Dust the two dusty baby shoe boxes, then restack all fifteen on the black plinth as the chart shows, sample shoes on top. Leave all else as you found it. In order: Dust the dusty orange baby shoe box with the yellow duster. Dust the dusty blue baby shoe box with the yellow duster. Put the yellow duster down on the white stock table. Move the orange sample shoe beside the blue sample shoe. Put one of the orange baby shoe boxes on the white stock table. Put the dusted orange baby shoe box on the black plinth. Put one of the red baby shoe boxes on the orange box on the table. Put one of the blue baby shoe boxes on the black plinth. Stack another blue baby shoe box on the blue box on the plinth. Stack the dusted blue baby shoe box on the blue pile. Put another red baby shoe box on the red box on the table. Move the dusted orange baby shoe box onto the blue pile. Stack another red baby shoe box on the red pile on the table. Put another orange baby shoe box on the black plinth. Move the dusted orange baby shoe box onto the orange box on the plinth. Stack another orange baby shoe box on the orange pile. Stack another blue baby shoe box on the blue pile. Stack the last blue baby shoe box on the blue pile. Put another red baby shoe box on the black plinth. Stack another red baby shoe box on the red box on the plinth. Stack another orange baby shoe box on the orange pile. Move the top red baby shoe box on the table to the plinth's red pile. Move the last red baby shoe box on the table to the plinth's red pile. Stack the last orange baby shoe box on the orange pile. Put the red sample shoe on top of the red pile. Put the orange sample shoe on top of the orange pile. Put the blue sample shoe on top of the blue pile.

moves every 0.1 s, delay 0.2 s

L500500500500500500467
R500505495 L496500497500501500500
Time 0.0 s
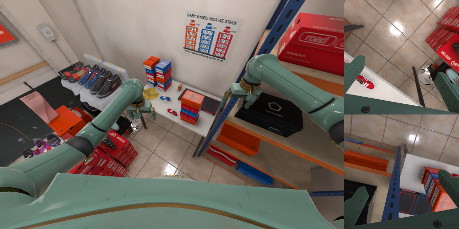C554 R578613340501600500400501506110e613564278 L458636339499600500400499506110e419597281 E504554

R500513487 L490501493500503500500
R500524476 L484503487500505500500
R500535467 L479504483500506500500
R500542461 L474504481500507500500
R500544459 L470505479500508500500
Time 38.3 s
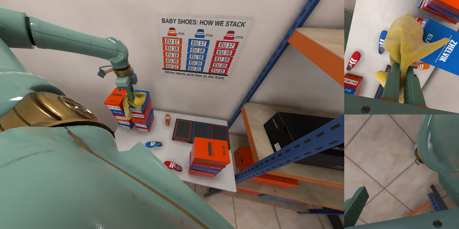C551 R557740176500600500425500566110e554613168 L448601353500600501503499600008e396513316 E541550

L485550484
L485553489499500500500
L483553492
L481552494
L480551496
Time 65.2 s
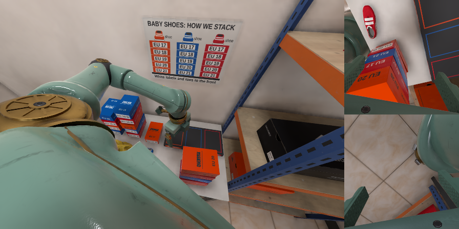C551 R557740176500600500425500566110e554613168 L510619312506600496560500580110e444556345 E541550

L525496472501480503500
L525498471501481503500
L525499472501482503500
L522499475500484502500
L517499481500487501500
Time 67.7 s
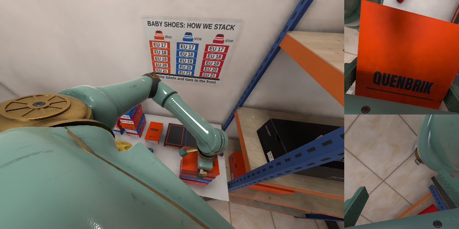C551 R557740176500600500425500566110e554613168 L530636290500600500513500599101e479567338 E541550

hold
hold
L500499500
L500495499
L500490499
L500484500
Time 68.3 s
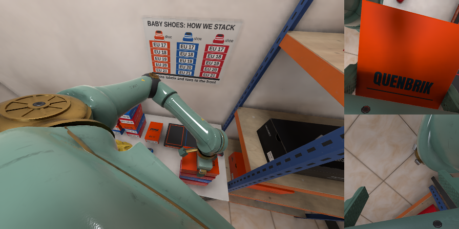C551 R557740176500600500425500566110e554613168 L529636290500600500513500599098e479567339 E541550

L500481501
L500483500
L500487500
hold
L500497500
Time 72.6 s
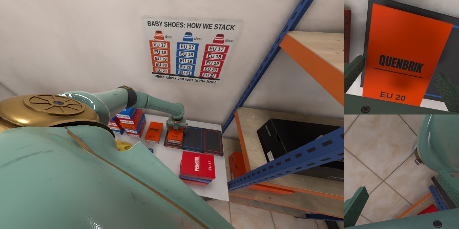C551 R557740176500600500425500566110e554613168 L507668354500600500599500487110e448576338 E541550

L512456462499475500500e496482508
L514457460499473501500e503483508
L514458460499472501500
L514459459498471501500
L514461458498471501500
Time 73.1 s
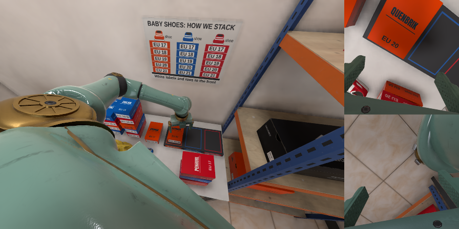C551 R557740176500600500425500566110e554613168 L513646338501600501597499526110e445566342 E541550

L515470456499470501500
L516481454499468501500
L516491452499467501500
L516496452499467501500
L516498453499468500500
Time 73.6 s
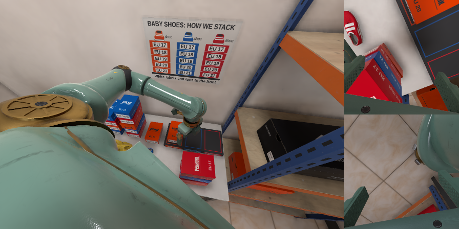C551 R557740176500600500425500566110e554613168 L522631313500600500563500578110e458563344 E541550

L515499454499469500500
L513499461500473500500
L510499470500479501500
L506499484499488500500
hold
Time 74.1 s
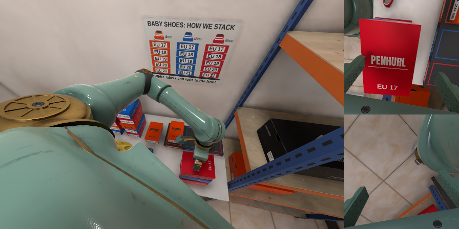C551 R557740176500600500425500566110e553613168 L529630293500600501520499598110e477565340 E541550

L499500500
L499500500500500500500
hold
hold
L500510499500501500500
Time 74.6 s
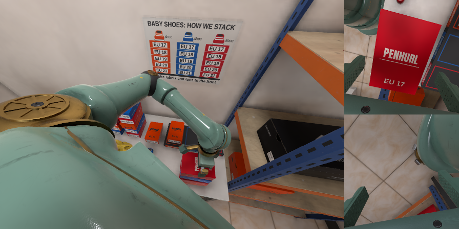C551 R557740176500600500425500566110e554613168 L530630290500600500513500599110e478565339 E541550

L500521499
L500530499500501500500
L500534499500501500500
L500531499
L500523500
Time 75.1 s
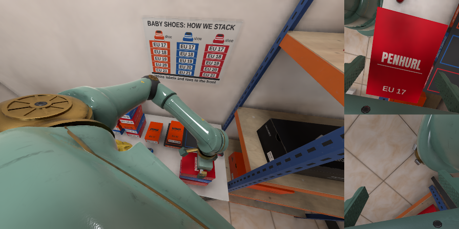C551 R557740176500600500425500566110e554613168 L530640290500600500514500599110e477573336 E541550

L500515500500500499500
L500510500
L500506500
L500504500
hold
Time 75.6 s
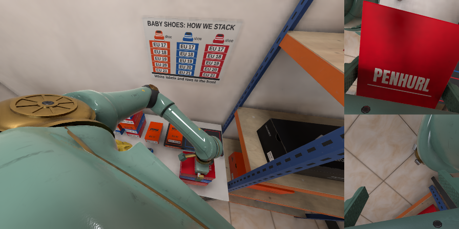C551 R557740176500600500425500566110e554613168 L530650290500600500515500599110e476578334 E541550

hold
L500500500500500500491
hold
L500500500500500500494
hold
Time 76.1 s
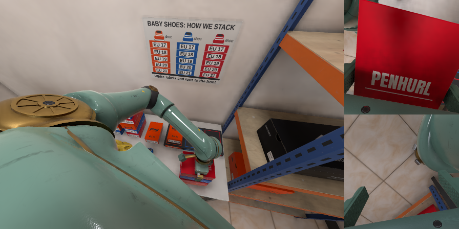C551 R557740176500600500425500566110e554613168 L530651290500600500515500599101e476578334 E541550

L500498500
L499494500
L499490500
L500485499
L500482499
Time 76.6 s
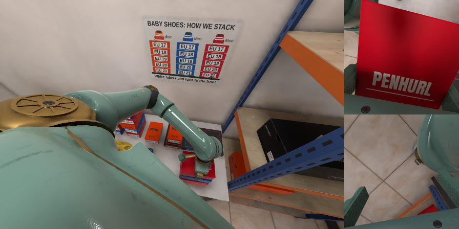C551 R557740176500600500425500566110e554613168 L530650290500600500515500599098e476577335 E541550

L500483500
L500487500
L500492500
hold
hold
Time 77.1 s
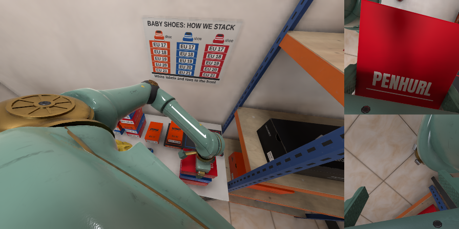C551 R557740176500600500425500566110e554613168 L530642290500600500515500599098e477573336 E541550

hold
L492500508500506500500
L484500517500512500500
L474500528500518500500
L466500537500523500500
L462500541500526500500
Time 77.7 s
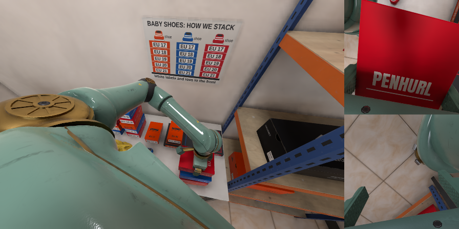C551 R557740176500600500425500566110e553613168 L525642294500600500526500596098e468571340 E541550

L462500542501527500500
L462500542501527500500
L462501542500528500500
L462504541500528500500
L463509540501527500500
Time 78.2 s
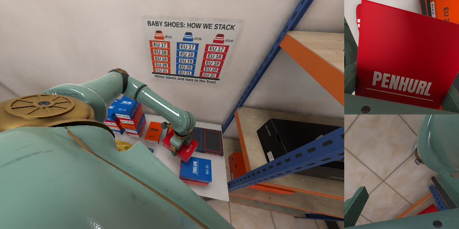C551 R557740176500600500425500566110e554613168 L503642319500600499572500569098e440563343 E541550

L464516539501525500500
L466523538501525500500
L467526537501525500500
L466527537501524500500
L467527536501523500500
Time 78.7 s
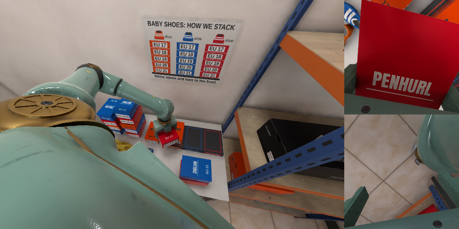C551 R557740176500600500425500566110e554613168 L486651337500600500595500532098e423559339 E541550

L467528536501524499500
L469530534501523499500
L472533531501520500500
L482532520501513500500
L492528510501507500500
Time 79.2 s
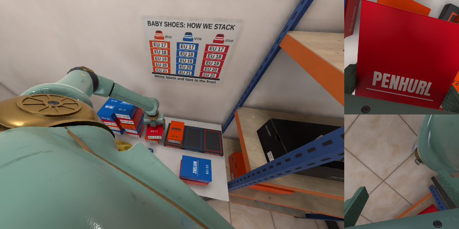C551 R557740176500600500425500566110e554613168 L469666356500600500600500491098e421562336 E541550

L498520503
L500513500500501500500
L501508499
L500506500500501500512
hold
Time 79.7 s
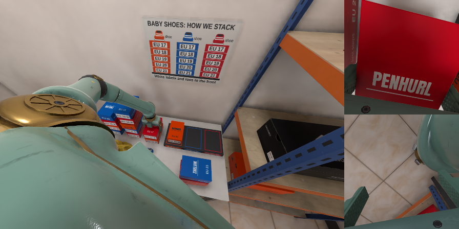C551 R557740176500600500425500566110e554613168 L465678360500600500598500481098e426568336 E541550

hold
hold
hold
hold
L500492499
L501481499
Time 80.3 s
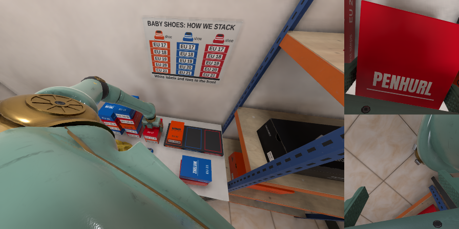C551 R557740176500600500425500566110e554613168 L465679360500600500598500480110e426569336 E541550

L502467500500499500500
L505457498500497500500
L519458494501491500500
L535466488501485500500
L547476483502479500500e519498510
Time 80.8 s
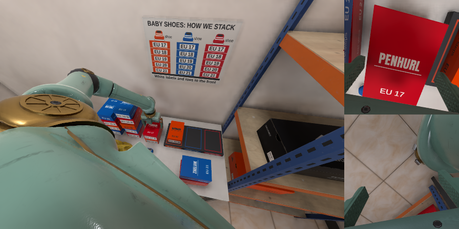C551 R558740176500600500425500566110e554613168 L471661359500600502599500490110e420560336 E541550

L551483479502476501500
L551486476503475501500
L549487472503474501500
L547487469503473501500
L545487465503472502500
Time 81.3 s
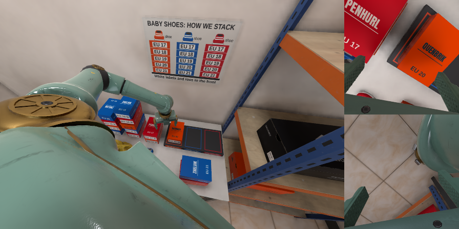C551 R557740176500600500425500566110e554613167 L494653348498600506596500529110e433562341 E541550

L542486462503472502500
L538487459502472502500
L535489456502472502500
L532491453502473503500e553502496
L528494450502473504500
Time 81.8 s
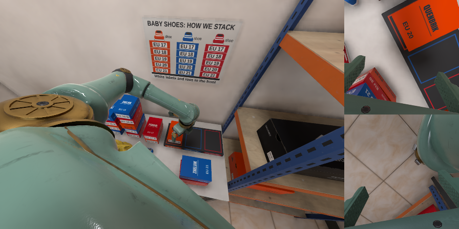C551 R557740176500600500425500566110e554613168 L516646327491599509569500572110e457566343 E541550

L525498448502473504500
L521499446501473503500
L518499445501475503500
L513499453500479503500
L509499464500484502500
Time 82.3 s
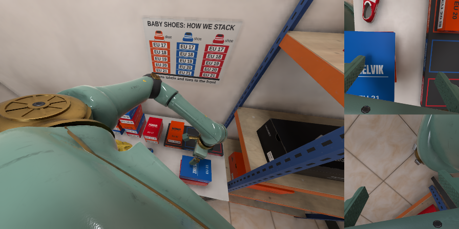C551 R557740176500600500425500566110e554613168 L529645299481598506528500596110e484568336 E541550

L504499480500491501500
L501500493
hold
hold
L499510499499502500500
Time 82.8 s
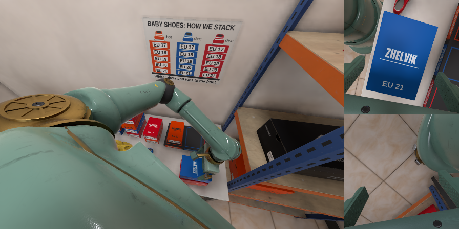C551 R557740176500600500425500566110e554613168 L531645290478598503513500599110e491568332 E541550

L497521499500504499500
L494531499500504499500
L494534500
L495531501
L496523501
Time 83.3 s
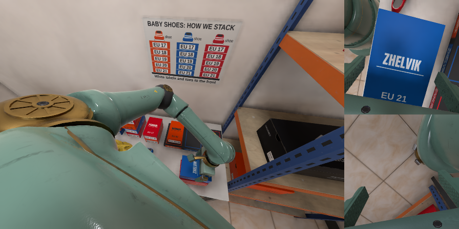C551 R557740176500600500425500566110e554613168 L530657289479598504517500598110e489576329 E541550

L497515500
L498509500
L498506500
L499504501
hold
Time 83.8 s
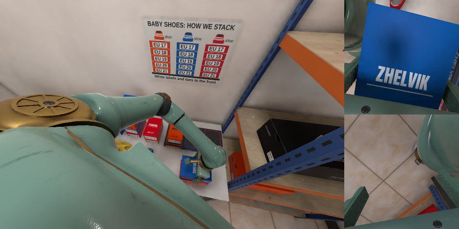C551 R557740176500600500425500566110e554613168 L528665290479598504518500598110e487581327 E541550

L500500500
L500500500500500500491
hold
L500500499500500500491
L500499499500500500493
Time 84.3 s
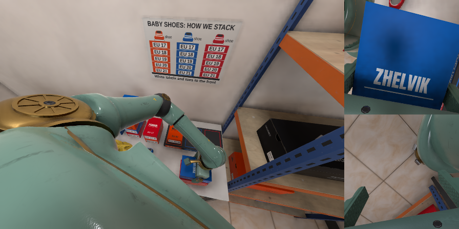C551 R557740176500600500425500566110e554613168 L528666290479598504518500598099e487581327 E541550

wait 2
L500499500
L500495500
L500489500
L500484500
L500482500
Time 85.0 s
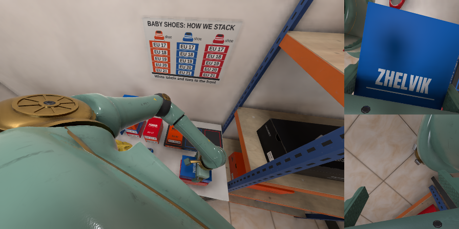C551 R557740176500600500425500566110e554613168 L528664290479598504517500598098e487580327 E541550

L500484500
L499487501
L499493500
L500497500
hold
